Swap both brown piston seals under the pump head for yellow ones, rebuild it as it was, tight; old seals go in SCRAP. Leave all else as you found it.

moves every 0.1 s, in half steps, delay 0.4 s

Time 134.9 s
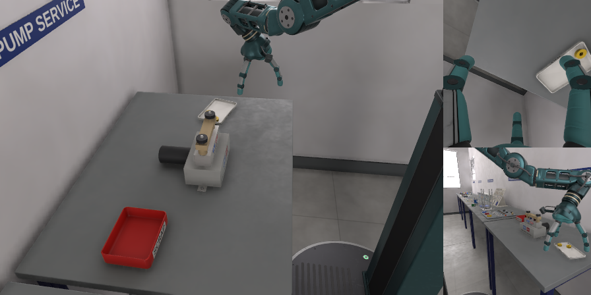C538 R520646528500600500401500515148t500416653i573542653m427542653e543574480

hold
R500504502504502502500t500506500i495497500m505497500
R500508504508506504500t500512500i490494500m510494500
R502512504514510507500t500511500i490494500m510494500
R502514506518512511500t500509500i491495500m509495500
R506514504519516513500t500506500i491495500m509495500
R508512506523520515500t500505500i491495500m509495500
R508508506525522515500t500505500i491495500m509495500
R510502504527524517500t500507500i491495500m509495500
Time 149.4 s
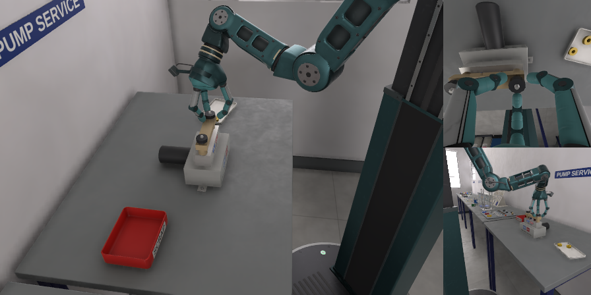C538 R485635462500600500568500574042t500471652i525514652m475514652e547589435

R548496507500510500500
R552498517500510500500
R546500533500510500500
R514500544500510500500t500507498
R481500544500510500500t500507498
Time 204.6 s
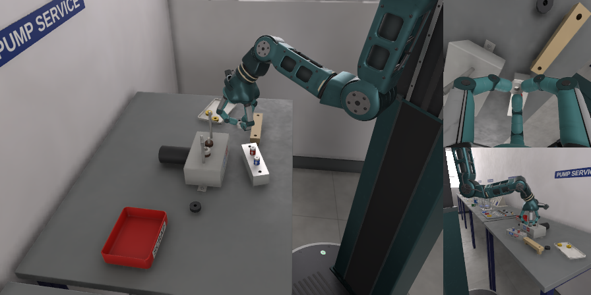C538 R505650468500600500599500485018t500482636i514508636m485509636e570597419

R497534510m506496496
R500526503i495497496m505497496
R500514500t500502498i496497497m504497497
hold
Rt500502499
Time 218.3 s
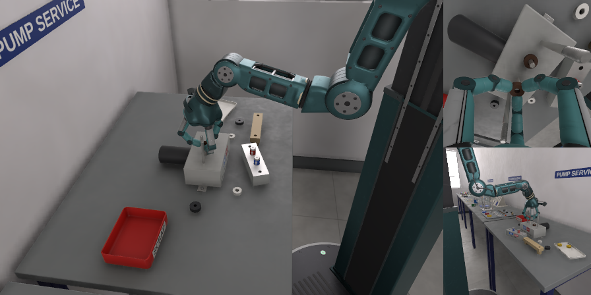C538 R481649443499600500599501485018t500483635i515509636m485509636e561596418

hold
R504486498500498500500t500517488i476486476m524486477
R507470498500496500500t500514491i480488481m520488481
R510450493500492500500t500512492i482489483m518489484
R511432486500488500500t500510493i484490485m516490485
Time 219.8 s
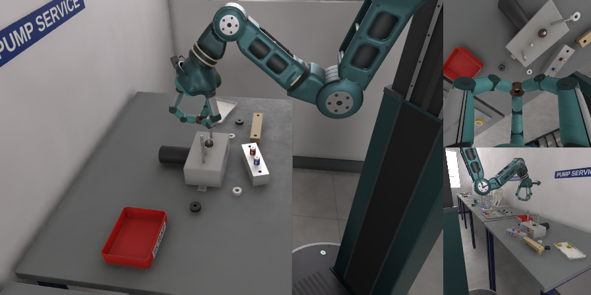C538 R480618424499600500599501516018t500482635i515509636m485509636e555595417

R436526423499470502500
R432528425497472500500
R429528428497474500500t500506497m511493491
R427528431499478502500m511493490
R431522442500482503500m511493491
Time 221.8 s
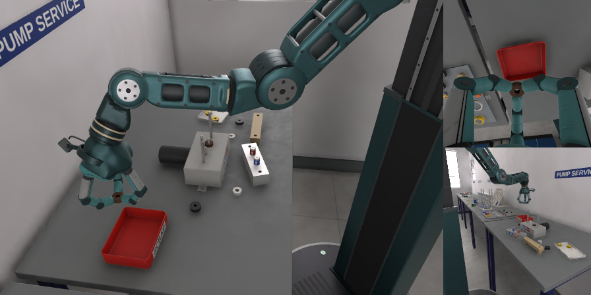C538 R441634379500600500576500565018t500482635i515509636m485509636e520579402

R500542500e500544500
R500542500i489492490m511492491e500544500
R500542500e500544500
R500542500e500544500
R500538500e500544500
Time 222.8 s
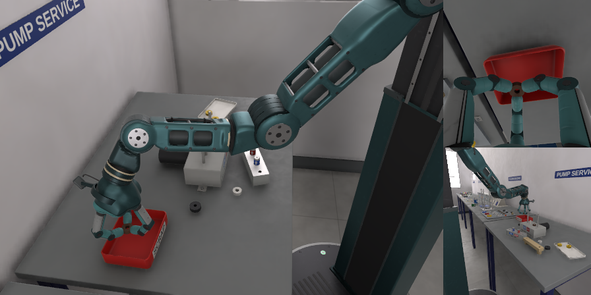C538 R441658379500600500576500564018t500482635i515509636m485509636e520603402

Ri489492490m511492491
R500502500i489492490m511492491
R500512500i489492490m511492491
R498524499i489492490m511492491
R498534499i489492490m511492491
R498538499i489492490m511492491
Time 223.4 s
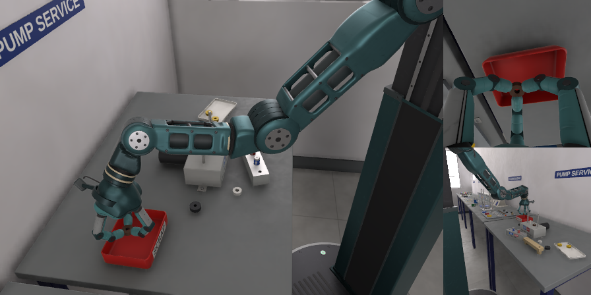C538 R441659379500600500576500564018t500482635i515509636m485509636e520605402

R498538499i489492490m511492491
R500532500i489492490m511492491
R500518500i489492490m511492491
Ri489492490m511492491
Ri489492490m511492491
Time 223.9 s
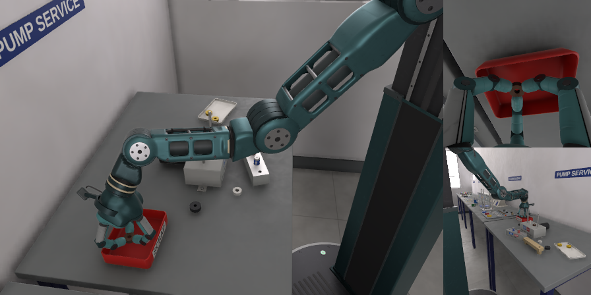C538 R441666379500600500576500565018t500482635i515509636m485509636e519605402

R500500500i489492490m511492491
Rt500505498i491493493m509493493
Rt500502499i496497497m504497497
Rt500499500i501500500m499500500
Rt500499500
Rt500498500i502501500m498501500
Rt500498500i502501500m498501500
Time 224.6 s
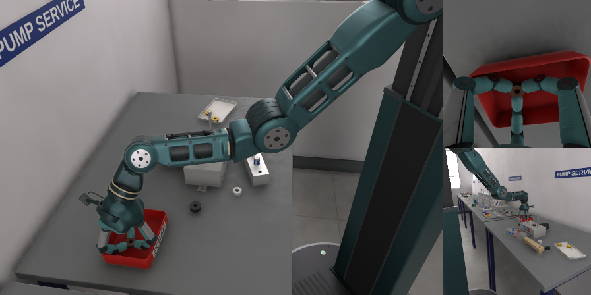C538 R441670379500600500576500564018t500482635i515509636m485509636e519605402

Rt500497500i503502500m497502500
Ri502501500
hold
hold
R500498500
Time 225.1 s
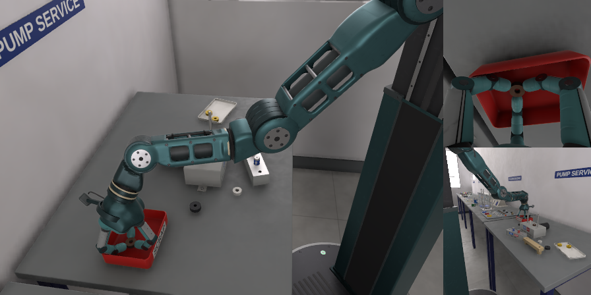C538 R441670379500600500576500564023t500480636i517510636m483510636e519605402

R500488500
R500474500
R502462501i501501500
R503456502
R509456515501504498500
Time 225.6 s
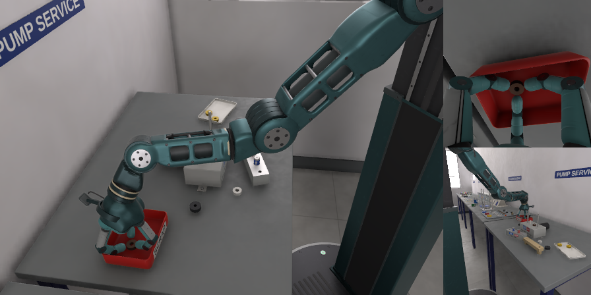C538 R441669379500600500576500565028t500478636i519511636m481511636e519605402

R520456530501506498500m499500500
R533454548500512500500
R544448561500516500500
R551446572501520498500
R553448576501524498500
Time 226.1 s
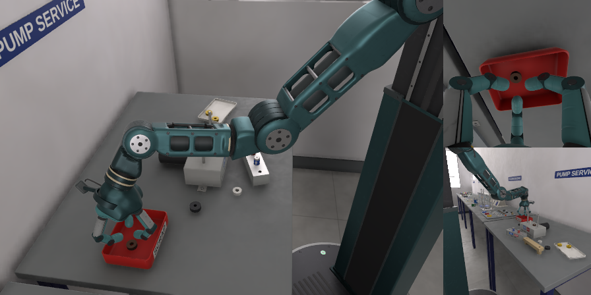C538 R442660380500600500577500564029t500477636i520511636m481511636e520606403

R554452577501528498500
R555454580501528498500
R555456583500528497500
R555460583500530497500
R555466585501532498500
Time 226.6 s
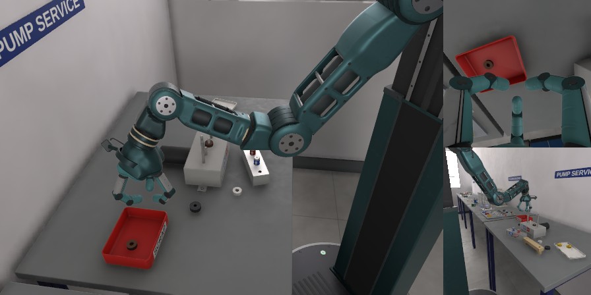C538 R453646396499600500586501551030t500477636i520512636m480512636e530614409

R555472585501530498500
R554478590501530498500
R553486591501530498500
R549502593501528498500
R544518590501526498500
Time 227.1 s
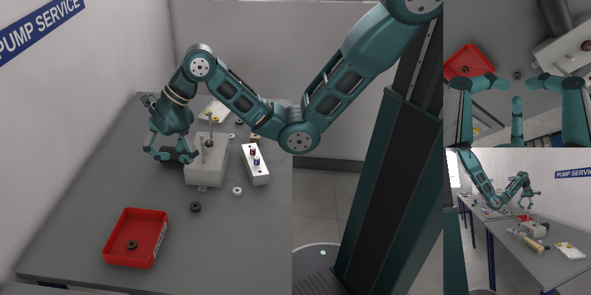C538 R468635418499600500597501526030t500477636i520512636m480512636e537618417

R533538581501522498500
R522556567500520500500
R506570548500516500500
R497576530503514500500
R493568515503508500500
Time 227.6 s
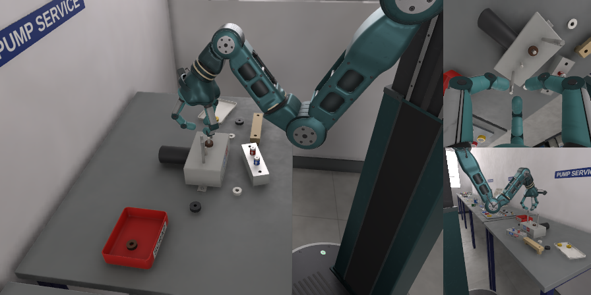C538 R481633442500600500600500500030t500477636i520512636m480512636e545621425

R496554505502504501500
R499538502
R500528500
hold
R498504499
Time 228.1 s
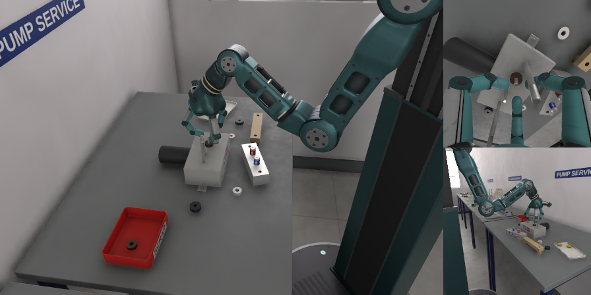C538 R483651454500600500599500486030t500477636i520512636m480512636e553624425

R498500499
hold
Rt500502500i498499500m501499500
Rt500505500i496498500m504498500
hold
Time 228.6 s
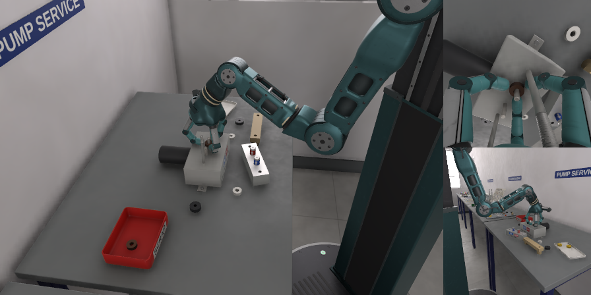C538 R483657454500600500599500485029t500477636i520512636m480512636e555624423

Rt500504500i496498500m504498500
Rt500498500i496498500m504498500
Ri500500501m501499500
Rt500508495i489493492m511494492
Rt500519487i477487479m523487479
Rt500525479i470483465m529483466
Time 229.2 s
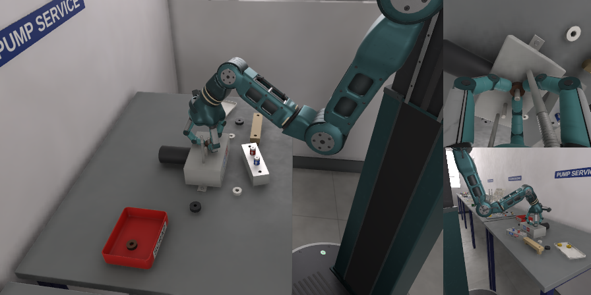C538 R483657454500600500599500485021t500481636i516509636m484509636e555624423

Rt500524480i470483466
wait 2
Rm529483467
R500494500t500523481i471483467m529483468
R500488500
R500482500t500522482i472484469m528484470
R500476500t500521483i473485470m527485471
R500472500t500520484i474485472m526485473
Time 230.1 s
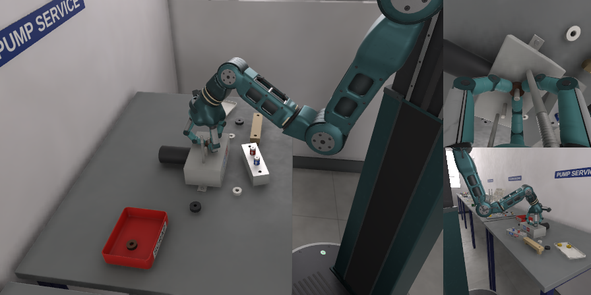C538 R483657454500600500599500485018t500482635i515509636m485509636e555624423

R500464500t500519485i474486474m525486474
R500462500i475486475m525486475
R500466500i475486475m524487475
R502478501t500518486i475487476m524487476
hold
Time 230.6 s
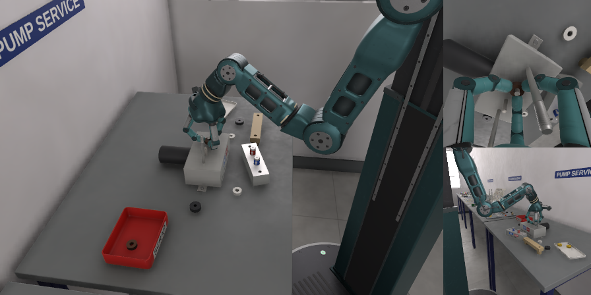C538 R483654454500600500599500485018t500482636i515509636m485508636e554624424

R501508498t500519486i475486475m525486475
Ri474486474m525486474
hold
R500498500t500518486i475487476m524487476
R503488500500498500500t500515489i479489481m521489481
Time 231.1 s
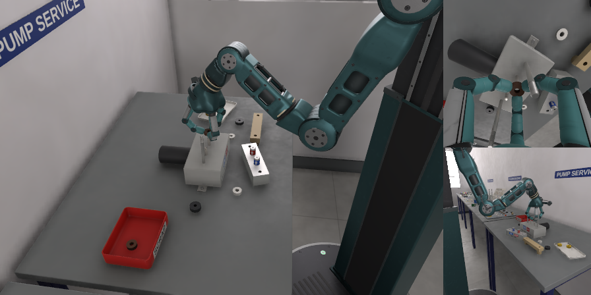C538 R483647454499600501599501485018t500482635i515509636m485508636e552623425

R505474496500496500500t500513491i481491484m518491484
R505454486500490500500t500511493i483492486m517492486
R502438474498486499500i484492487m516493487
R495440458498482499500t500510494i485493488m515493488
R483450444500478500500t500509495i486494489m514494489
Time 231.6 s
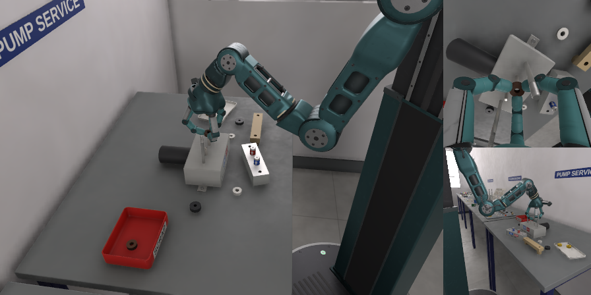C538 R483647454500600500599500486018t500482635i515509636m485508636e552623425

R466468429500472500500i486494490m513494490
R452486418500468500500t500508495i487494490m513494490
R446508416498466499500i487494490m513494490
R445520417498464499500i487494490m513495490
R446528423500464500500i487495490m513495490
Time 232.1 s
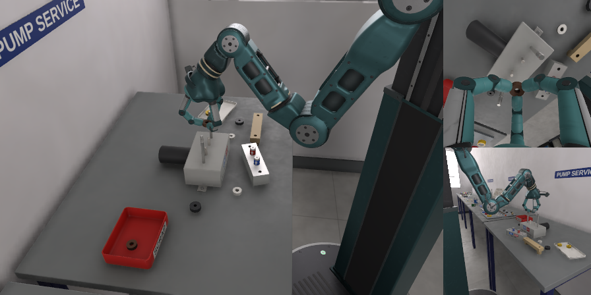C538 R483634445500600500600500500018t500482635i515509636m485508636e545621426

R445532427499464502500i487495490m513495490
R446538429499464502500t500508496i487495491m513495491
R446540429499464502500i487495491m513495491
R444544429499464502500i487495491m513495491
R442546428499464502500i487495491m513495491
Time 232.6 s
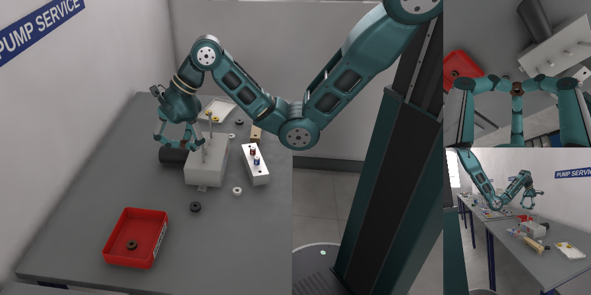C538 R469636424501600501595499531018t500482635i515509636m485509636e537618420

R442548428499466502500i487495491m513495491
R444548429499470502500i487495491m513495491
R449544435499476502500i487495491m513495491
R456538443499482502500i487495491m513495491
R466528456500486503500i487495491m513495491
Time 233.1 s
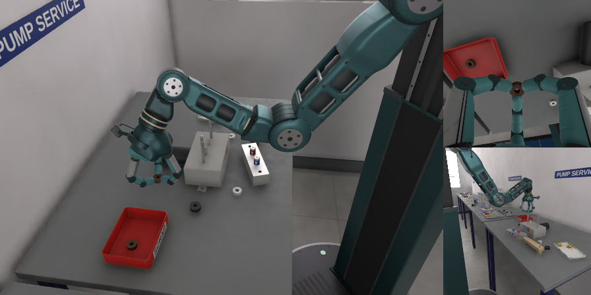C538 R454647404501600500579499561018t500482635i515509636m485509636e529613414

R478518470499492502500i487495491m513495491
R488508486499496502500i487495491m513495491
Ri487495491m513496491
Ri487496491m513496491
Ri487496491m513496491
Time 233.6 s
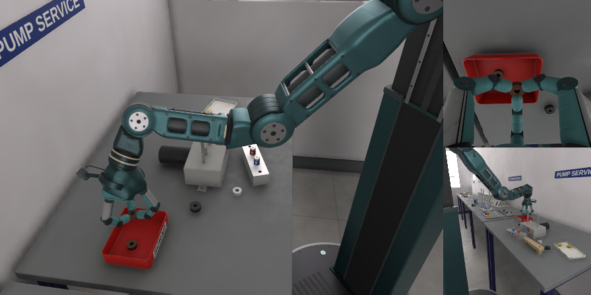C538 R442658388501600501565499576018t500482635i515509636m485509636e518605407

Ri487496491m513496491
R502512501i487496491m513496491
R502524501500502500500i487496491m513496491
R502534501i487496491m513496491
R502538501i487496491m513496491
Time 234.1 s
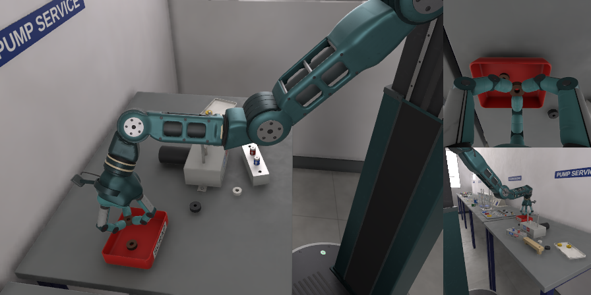C538 R440659386500600500563500577018t500482635i515509636m485509636e517603406

R502536501i487496491m513496491
R500532500i487496491m513496491
R500520500i487496491m513496491
Ri487496491m513496491
Ri487496491m513496491
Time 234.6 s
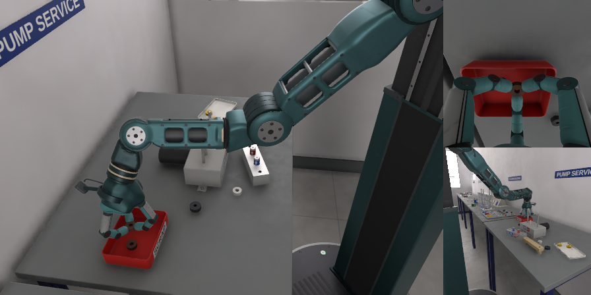C538 R440665386500600500564500577018t500482635i515509636m485509636e517604407

Ri487496491m513496491
Rt500506497i489497493m511497493
Rt500502499i496499498m504499498
Rt500499500i501500500m499500500
hold
Rt500498500i501501500m499501500
Rt500498500i502501500m498501500
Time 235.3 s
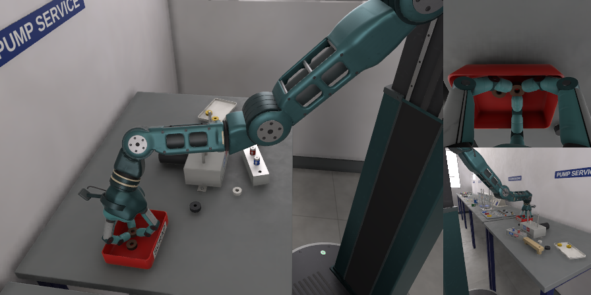C538 R440670386500600500564500577018t500482635i515509636m485509636e517603407

Rt500496500i503502500m497502500
Rt500498500
Ri502501500m498501500
hold
R500498500
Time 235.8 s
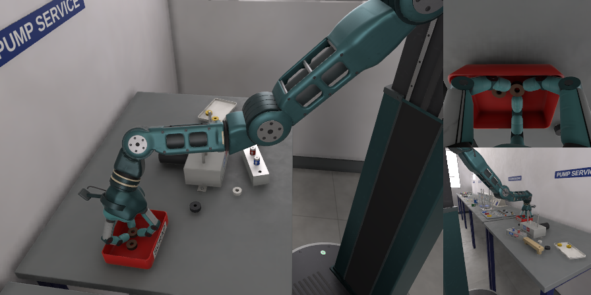C538 R440670386500600500564500577024t500479636i517510637m483510636e517603407

R500486500
R500472500
R500462500m499500500
R502458504t500499501
R508458519500502500500
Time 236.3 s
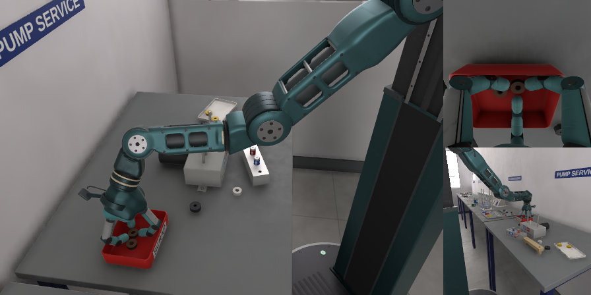C538 R440669386500600500564500577029t500477636i520511637m481511636e517603407

R515462537500504500500
R522460560500508500500
R529456578500510500500
R534454590498514499500
R536456594500514497500
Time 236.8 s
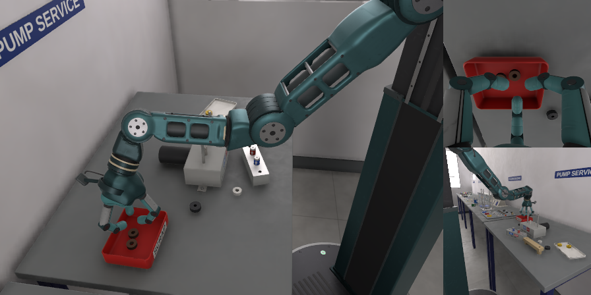C538 R441659389500600500565500576030t500477637i520511637m480512637e518605407

R536460594501516498500
R535460595501516498500
R537464596501518498500
R537466599501518498500
R537470599501520498500
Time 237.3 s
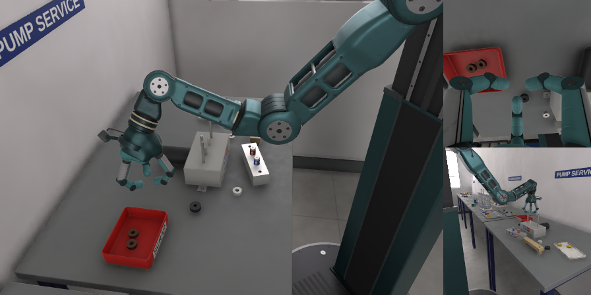C538 R450647411499600500573501569030t500477637i520511637m480512637e525610416

R537472599501520498500
R539476600500520500500
R539478600500520500500
R538484602501520498500
R538488602501520498500
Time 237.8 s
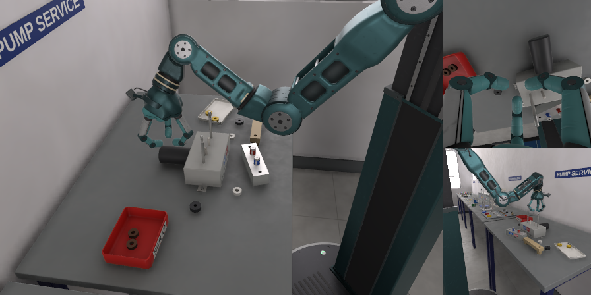C538 R460638437499600500584500555030t500477637i520511637m480512637e529612427

R538496602500520500500
R540502602500520500500
R540512602501520498500
R539520600501518498500
R537532596501518498500
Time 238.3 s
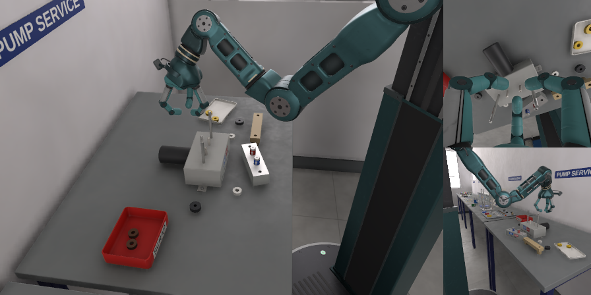C538 R470634464499600500592501538030t500477637i520511637m480512637e533611439

R535546592502518501500
R531562582502516501500
R526574571502514501500
R520578553503510500500
R513576535503508500500
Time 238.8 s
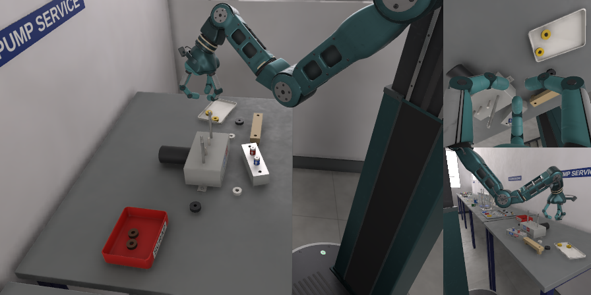C538 R481639491500600499598500521030t500477637i520511637m480512637e538609451

R508562519500506500500
R504546508500504500500
R500522503502502501500
R500508500
hold
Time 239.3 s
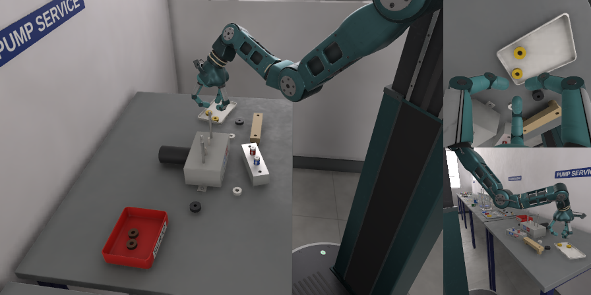C538 R486659506500600500599500511030t500477637i520511637m480512637e543608456

hold
R494506505503500502500
R486512512506500505500
R481516515511500506500
R479518517512500507500
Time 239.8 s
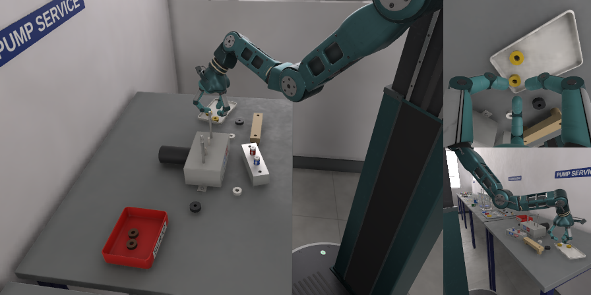C538 R487663507500600500600500510030t500477637i520511637m480512637e544608456

R489520511
R496518505
R498512506
R496504512
R496502515
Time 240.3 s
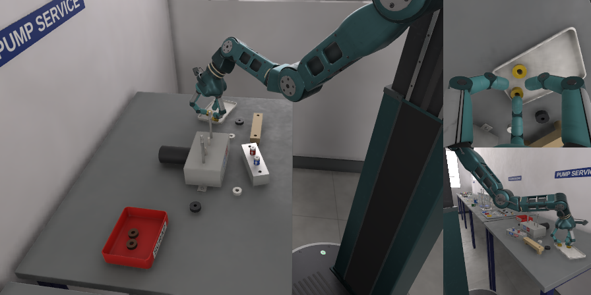C538 R482667511495600507599504510030t500477637i520511637m480512637e543608456

R493502515
R493502515
R495500514m499501502
R497496508
R501492498498500499500
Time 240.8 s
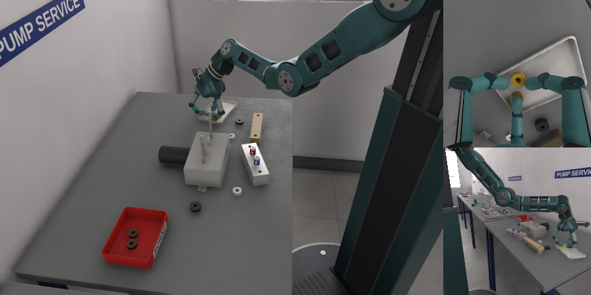C538 R481669513495600507599504510029t500477637i520511637m481511636e542606458

R508492486495500496500
R514494478491500495500m500500499
R515498477491500495500
R513498483492500494500
R509498489
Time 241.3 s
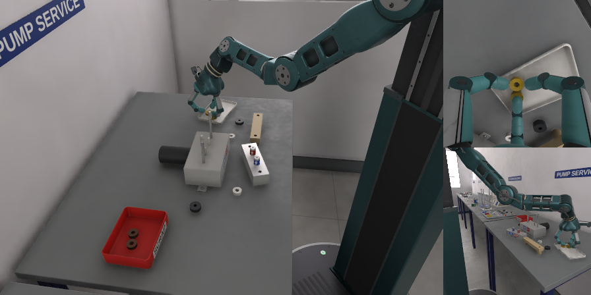C538 R481668515496600506599503510030t500477637i520511637m480512637e540603461

hold
hold
hold
R500502500500504500500
R500504500500508500500
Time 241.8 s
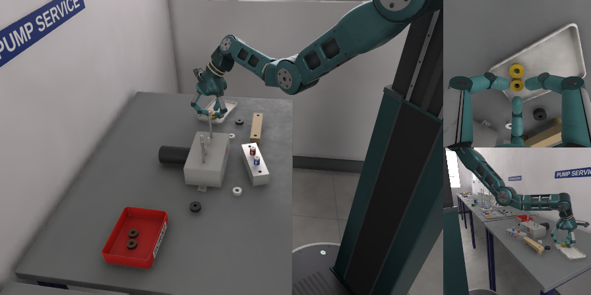C538 R484667510500600500600500509030t500477637i520511637m480512636e541605459

R500506500500512500500
R500506500500514500500
R501510498
R501512498500504500500
R500510500
R500504500
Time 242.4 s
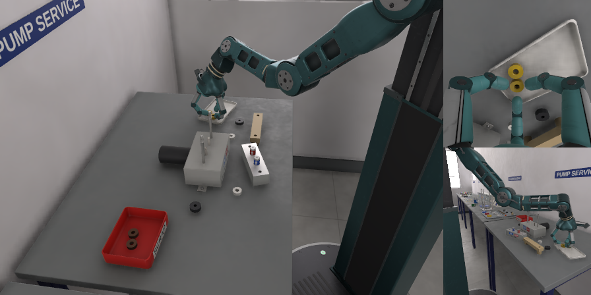C538 R484668510500600500600500503030t500477637i520511637m480512636e542606458

hold
hold
Rt500503500i497498500m502499500
Rt500505500i495497500m504498500
Rt500505500m504498500
Rt500504500i495497500m504498500
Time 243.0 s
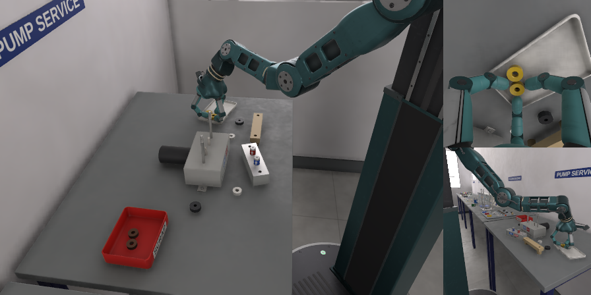C538 R484670510500600500600500500030t500477637i520511637m480512636e542606458

Rt500504500m504498500
Rt500499499i499499499m501500500
Rt500501498i497498497m503498498
Rt500502497i495497496m504497496
Ri496498497
Rt500503499i496497498m505497498
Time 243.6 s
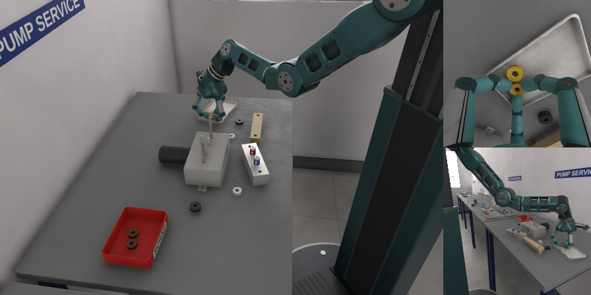C538 R484670510500600500600500500019t500483637i514508637m484509637e542606458

hold
hold
R500500500t500504498i495497497m505497497
R500492500t500505497i494496496m506496496
R501480498t500504498i495497497m505497497
R503468487m504497497
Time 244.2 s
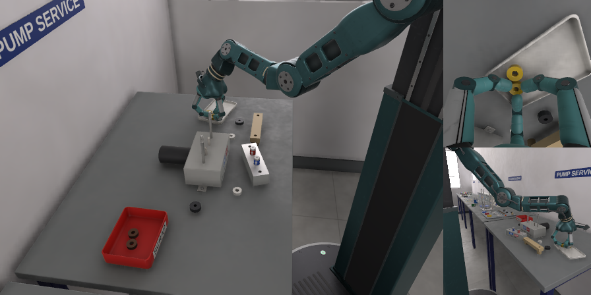C538 R484670510500600500600500500018t500482636i514508636m484509636e542606458

R505460474i496497498m504497497
R509450452500502500500m504497497
R516442437500504500500i495497497m505496497
R521434423500506500500t500504497i495496496m505496496
R525430415498506499500t500505497i494496496m506496496
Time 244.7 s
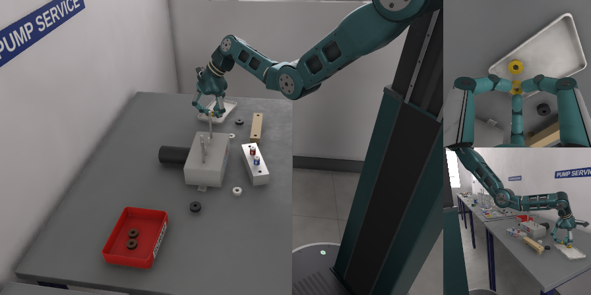C538 R485665508500600500600500500018t500482637i513508636m485509636e542607457

R524430413498506499500i494496496m506495495
R524432413498508499500i494496496m506495495
R522436409498508499500i494496496m506495495
R519442406498506499500i494496496m506495496
R511456407498506499500i494496496m506495495
